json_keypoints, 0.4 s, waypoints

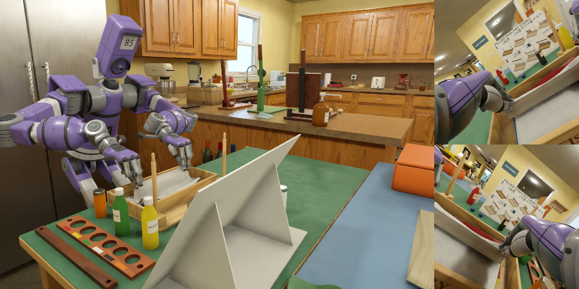R 643 -269 77, 40 0 -92, 92 0 40, 0, tips 14 41 126, 25 49 125, 7 51 127, -10 43 56. L 643 -59 74, 40 1 -92, -92 -1 -40, 0, tips 15 -41 126, 24 -50 126, 8 -49 127, -10 -43 56. Base. Camera 1345 -764 424, -60 76 -26, 79 62 1
{"right": {"points": [594.6, -269.7, 186.8, 633.3, -269.3, 72.8, 651.7, -269.2, 80.8], "thumb": [14.4, 41.2, 125.7], "index": [24.6, 49.4, 125.4], "middle": [7.5, 51.3, 127.2], "ring": [-10.0, 42.9, 55.5]}, "left": {"points": [595.1, -59.4, 183.9, 633.7, -58.8, 69.8, 652.0, -58.7, 77.8], "thumb": [15.3, -40.7, 125.9], "index": [24.4, -49.8, 125.5], "middle": [8.0, -49.2, 126.9], "ring": [-9.9, -43.3, 55.5]}, "base": [0.0, 0.0, 0.000]}

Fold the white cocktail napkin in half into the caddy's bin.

{"right": {"points": [595.5, -268.7, 180.5, 630.8, -268.8, 65.4, 649.4, -268.7, 72.8], "thumb": [16.4, 58.2, 119.9], "index": [21.6, 41.5, 122.2], "middle": [5.7, 41.5, 122.0], "ring": [-10.0, 42.4, 55.9]}, "left": {"points": [596.1, -58.5, 178.2, 631.5, -58.5, 63.1, 650.1, -58.3, 70.5], "thumb": [16.2, -58.1, 120.1], "index": [22.0, -42.1, 122.3], "middle": [5.7, -40.4, 122.1], "ring": [-9.9, -42.7, 55.8]}, "base": [-0.1, 0.2, 0.000]}
